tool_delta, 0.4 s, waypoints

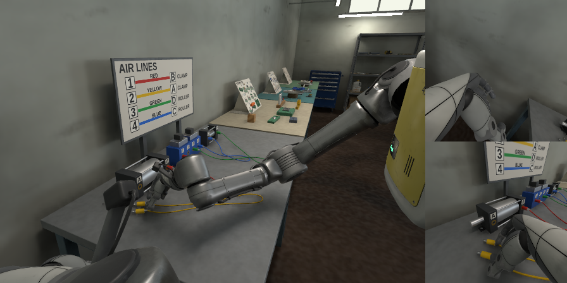R -201 449 655, -59 80 -11, -19 0 98, 11, tips 16 31 122, 18 70 123, 7 47 80, -11 43 71. L -198 267 231, -20 61 76, 97 0 26, 38, tips 13 -13 127, 17 -88 129, 6 -47 80, -11 -43 72. Base. Camera 490, 0 35 94, 100 -1 0

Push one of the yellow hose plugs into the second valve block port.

R504497533500500499501t499500500i500500500m500500500r500500500 L500499500500500500501t500500500i500500500m500500500r500500500 B500500500
